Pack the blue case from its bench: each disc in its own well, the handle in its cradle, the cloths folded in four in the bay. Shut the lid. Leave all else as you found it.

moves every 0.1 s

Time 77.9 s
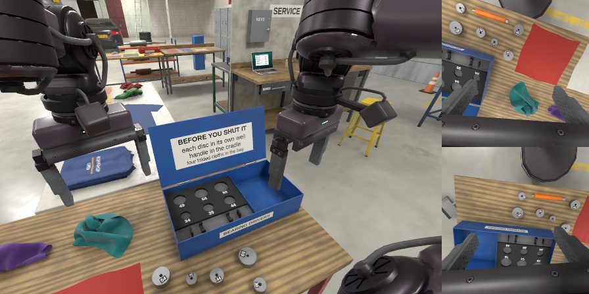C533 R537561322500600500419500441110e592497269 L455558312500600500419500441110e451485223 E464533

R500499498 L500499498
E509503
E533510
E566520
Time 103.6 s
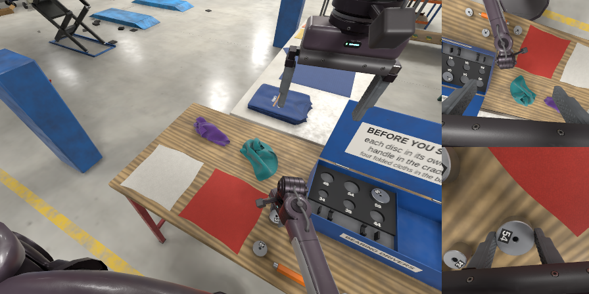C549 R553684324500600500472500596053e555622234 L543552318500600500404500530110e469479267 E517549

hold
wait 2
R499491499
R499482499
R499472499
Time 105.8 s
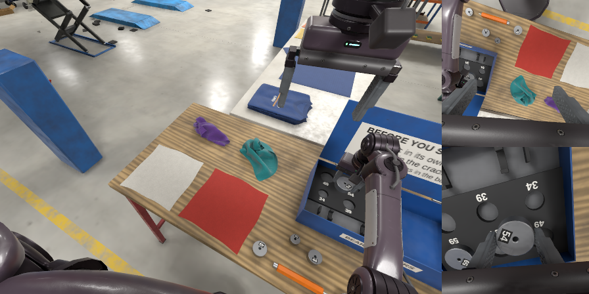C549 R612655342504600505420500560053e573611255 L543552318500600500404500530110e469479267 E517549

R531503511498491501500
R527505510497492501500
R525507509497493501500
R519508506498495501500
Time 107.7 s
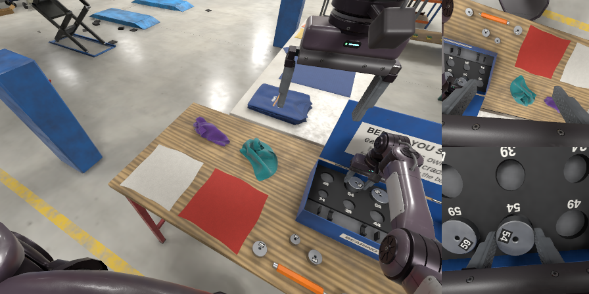C549 R627664348500600500413500549053e586595267 L542552318500600500404500530110e469479267 E517549

R498499498
R498502498
R498504498
R498504499
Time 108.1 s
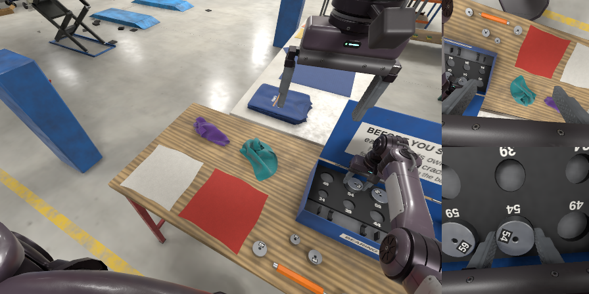C549 R627666348500600500413500549053e586595268 L542552318500600500404500530110e469479267 E517549

R498504499
R498505498
R498504498
hold
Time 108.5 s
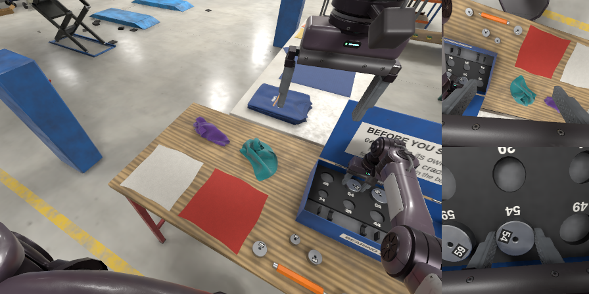C549 R627668348500600500413500549053e586594268 L542552318500600500404500530110e469479267 E517549

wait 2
R498498497500500500510
hold
R498498498
hold
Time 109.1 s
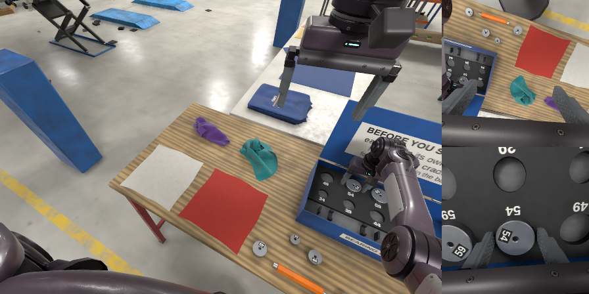C549 R627668348500600500413500549063e586594268 L542552318500600500404500530110e469479267 E517549

hold
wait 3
R498491498
R497483498501500500503
R492477496501501499500
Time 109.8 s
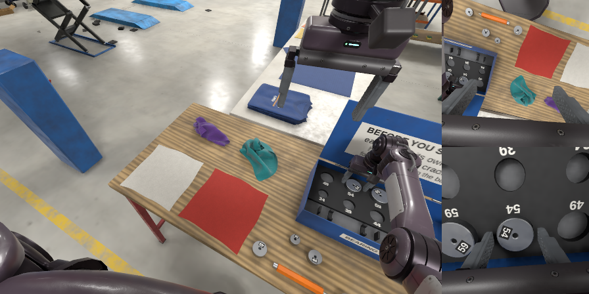C549 R627665348500600500413500549063e586596267 L543552318500600500404500530110e469479267 E517549

R485475492501504499500
R473479487502508499500
R462485482503512498500
R456490479503514498500
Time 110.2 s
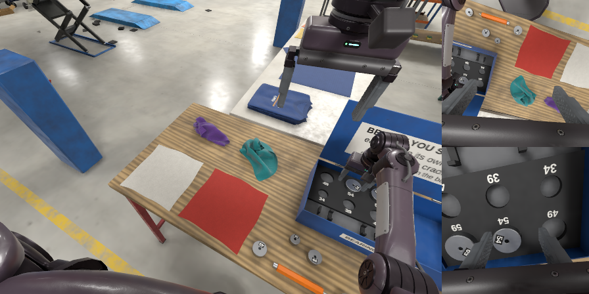C549 R616656343503600504419500558066e576608258 L542552318500600500404500530110e468479267 E517549

R455493478502515498500
R455496477500515499500
R455499476499515501500
R455501476499516502500
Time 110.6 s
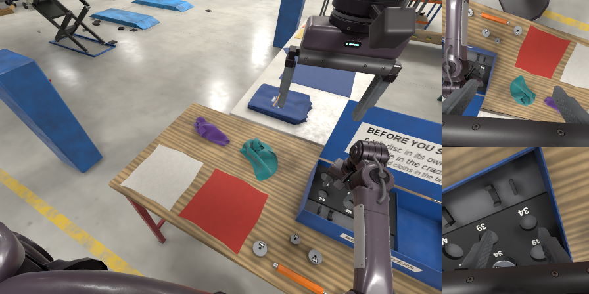C549 R598654333505600505434500575066e568617246 L543552318500600500404500530110e469479267 E517549

R454501476499516501500
R454500476499515501500e487509477
R454500475499515501500e488507478
R455501476499516501500
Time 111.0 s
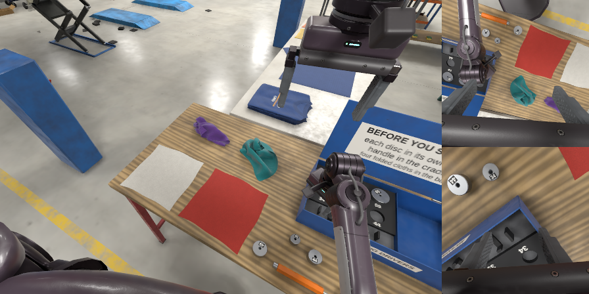C549 R578655323504600503454500589066e562622234 L543552318500600500404500530110e469479267 E517549

R456503476499515501500
R458505476500512501500
R460508476500508501500
R462511477499504502500
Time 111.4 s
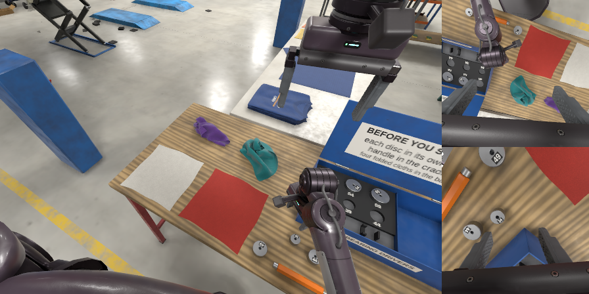C549 R559657312504600502471500596066e562624223 L543552318500600500404500530110e469479268 E517549

R463512478
R464514477
R465515477499500502500
R467516478
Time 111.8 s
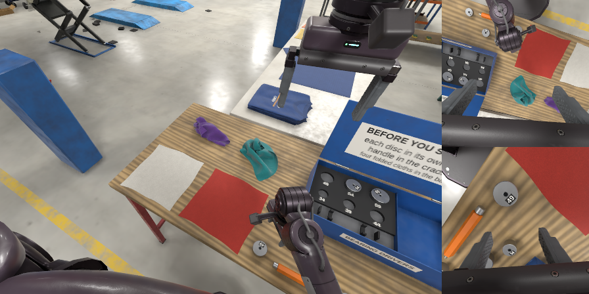C549 R544663303502600500473500596066e561624215 L543552318500600500404500530110e470479268 E517549

R471517481
R480521487
R489524493500500501500
R496521497
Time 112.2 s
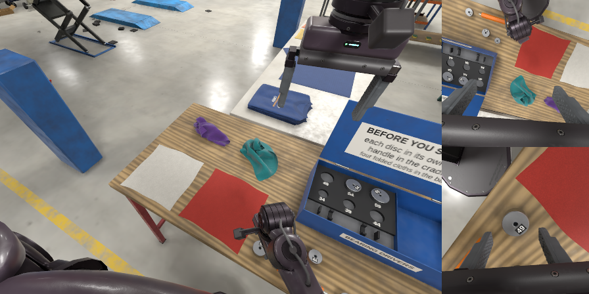C549 R535673297501600500473500596066e561624211 L543552318500600500404500530110e470479268 E517549

R499517499
R499510499
R499502499
hold
hold
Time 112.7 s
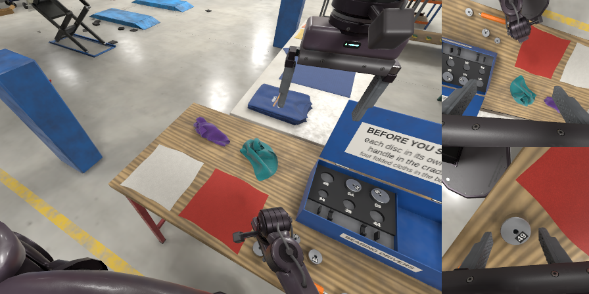C549 R534678297500600500473500596066e560624210 L543552318500600500404500530110e470479268 E517549

hold
hold
R500500500
R501500501
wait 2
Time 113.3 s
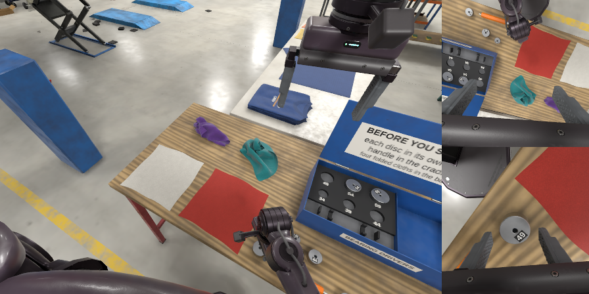C549 R535678297500600500473500596066e560624210 L543552318500600500404500530110e470479268 E517549

hold
R499506499
R499512499
R499514499
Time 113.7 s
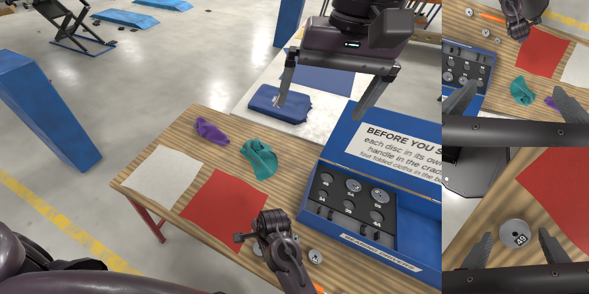C549 R535681297500600500473500596066e560624210 L543552318500600500404500530110e470479268 E517549

R499513499
R499507499
R499502499
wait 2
R499499499500500500474
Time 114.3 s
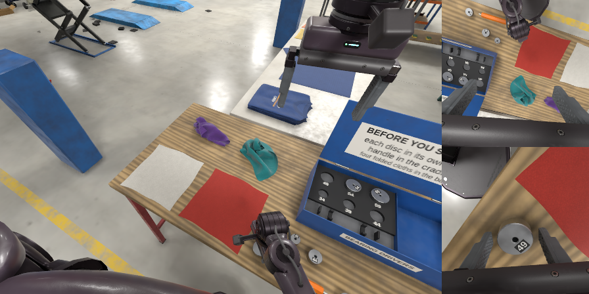C549 R535684297500600500473500596066e559624210 L543552318500600500404500530110e470479268 E517549

hold
hold
hold
hold
hold
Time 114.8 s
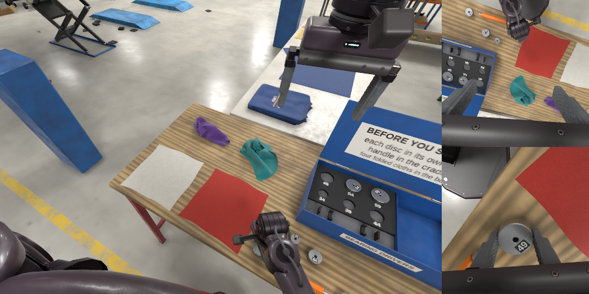C549 R535684297500600500473500596047e559624210 L543552318500600500404500530110e470479268 E517549

hold
hold
hold
R500499500500500500490
hold
hold
R499499499
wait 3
R499492499
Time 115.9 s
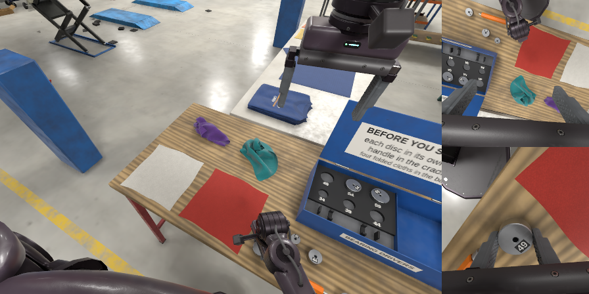C549 R535684297500600500473500596047e559624210 L543552318500600500404500530110e470479268 E517549

R499483499
R501473500
R504466502
R512466509501499498500
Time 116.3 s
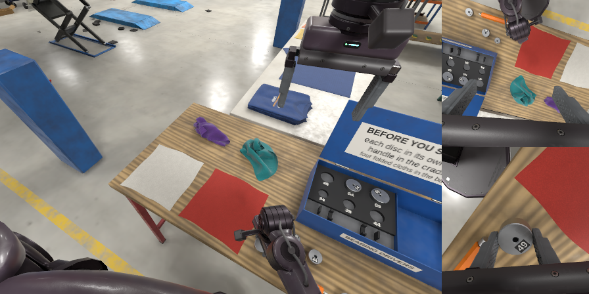C549 R535673298500600500473500596047e561624211 L543552318500600500404500530110e470479268 E517549

R521468516501498497500
R528470521501498497500
R531472524501498497500
R533475525501498496500
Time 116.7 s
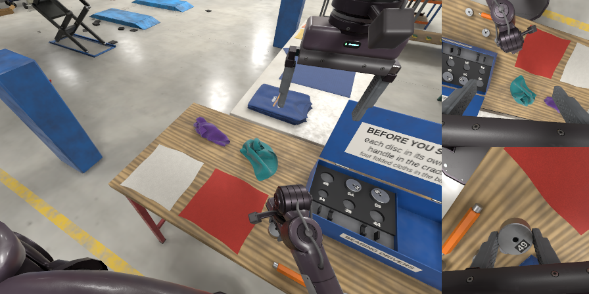C549 R547660307504600502470499595047e563624219 L543552318500600500404500530110e470479268 E517549

R534478526501497496500
R535484528501492497500
R536489530500488499500
R535494531500486500500
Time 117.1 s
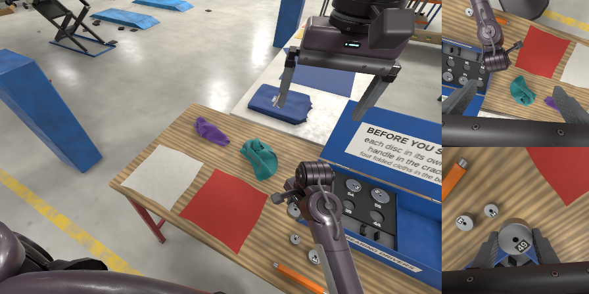C549 R563653319507600503459500591047e564623230 L543552318500600500404500530110e469479268 E517549

R535498531500485500500
R536500531501485499500
R536500531501485500500
R536500531500485500500
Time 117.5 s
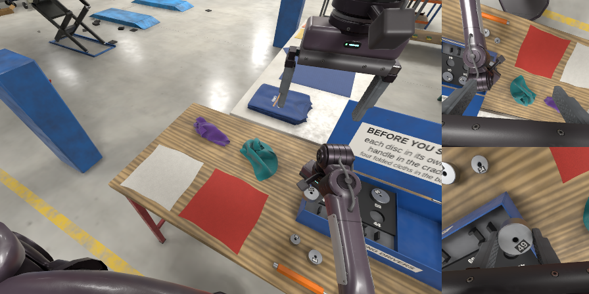C549 R580654333506600504439500579047e564619243 L543552318500600500404500530110e469479267 E517549

R535500531500484500500
R534500531501484500500
R532501529501486500500
R528503525499488500500
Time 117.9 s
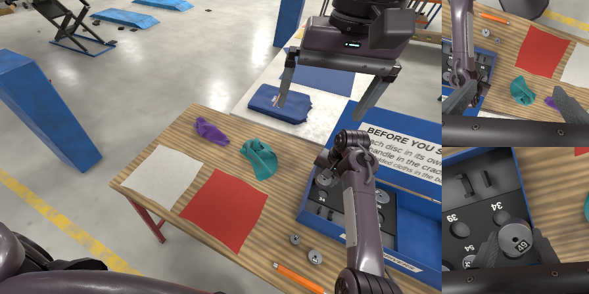C549 R595655347504600505422500563047e569611257 L543552318500600500404500530110e469479267 E517549

R524504521498490501500
R522506519498491501500
R520508517497492501500
R514509512498494501500
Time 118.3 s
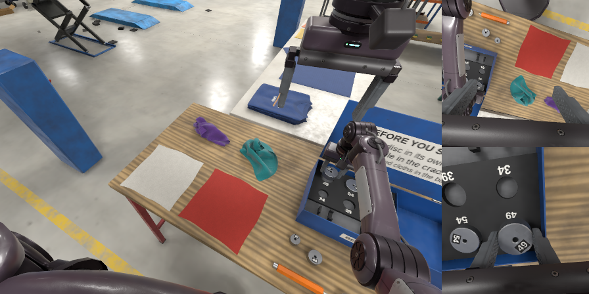C549 R605658356501600501414500551047e576598269 L543552318500600500404500530110e469479267 E517549

R508510507
R503512502500499500500
R501511500
hold
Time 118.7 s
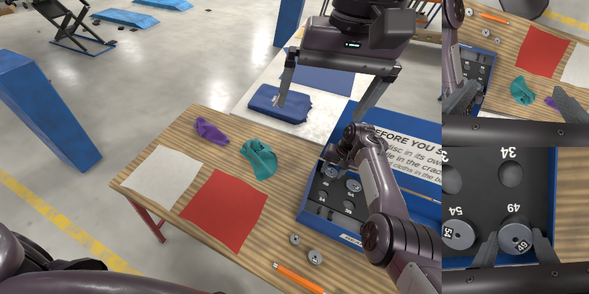C549 R608664359500600500412500548047e579591274 L543552317500600500404500530110e469479267 E517549

R499500498
hold
R498498497
hold
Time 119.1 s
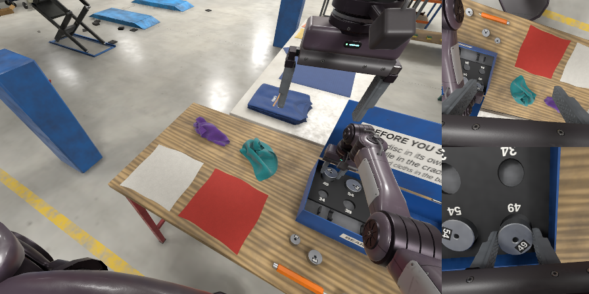C549 R608664359500600500412500548047e579591274 L543552317500600500404500530110e469479267 E517549

hold
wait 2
R497497497
R496497496
hold
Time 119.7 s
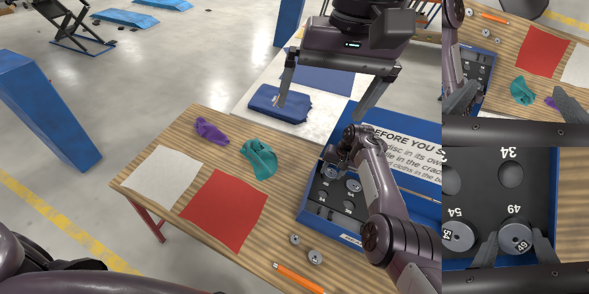C549 R607664358500600500412500548047e579592273 L543552317500600500404500530110e469479267 E517549

hold
hold
R498501498
R498504498
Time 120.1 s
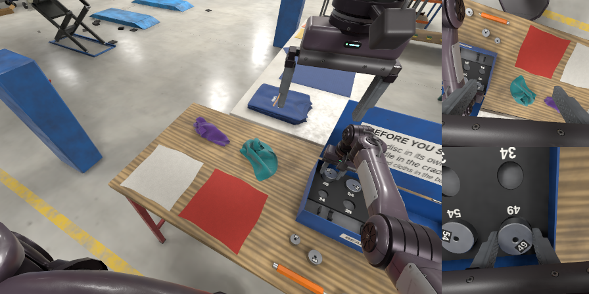C549 R607665358500600500412500548047e579592273 L543552317500600500404500530110e469479267 E517549

R498505498
R499504498
R498504498
R498503498
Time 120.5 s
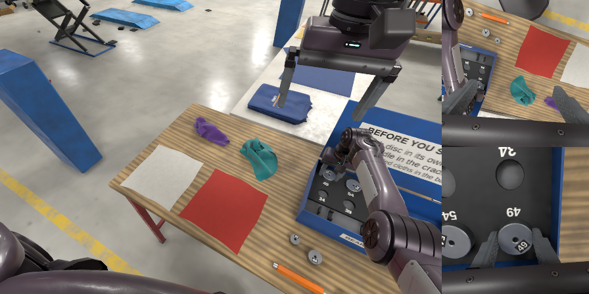C549 R607668359500600500412500548047e579591275 L543552317500600500404500530110e469479267 E517549

hold
R498498497
R498498497
hold
R498498497500500500511
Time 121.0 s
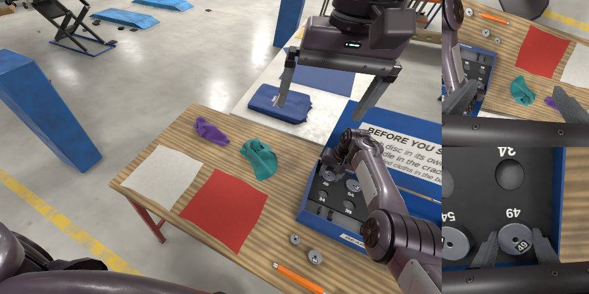C549 R607669359500600500412500548047e579590275 L543552317500600500404500530110e469479267 E517549

hold
hold
hold
hold
hold
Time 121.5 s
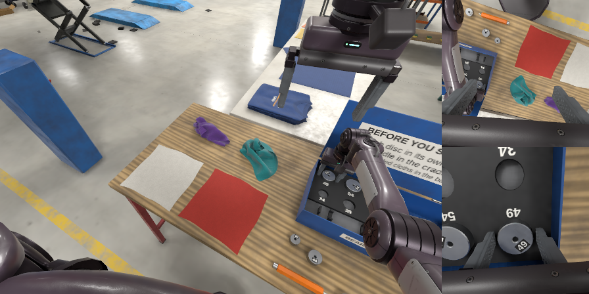C549 R607669359500600500412500548058e579590275 L543552317500600500404500530110e469479267 E517549

R498491498
R497482497500500500494
R494477492501500499500
R489475487503500499500
